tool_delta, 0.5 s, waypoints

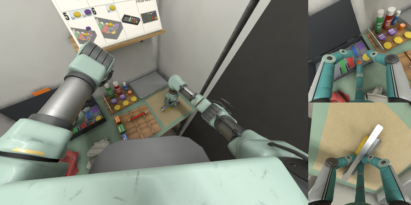R 125 690 466, 0 100 0, -56 0 83, 14, tips 0 -21 147, 10 8 144, -9 8 144. L -403 517 297, -27 65 71, 85 -20 50, 39, tips 0 28 147, 24 -14 146, -24 -14 146. Base. Head -5 55. Camera 1532, 0 82 57, 100 0 0

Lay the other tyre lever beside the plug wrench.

R500500504500500502486t500510496i499496499m502495498 L500500500500500500500t500500500i500500500m501500500 B500500500
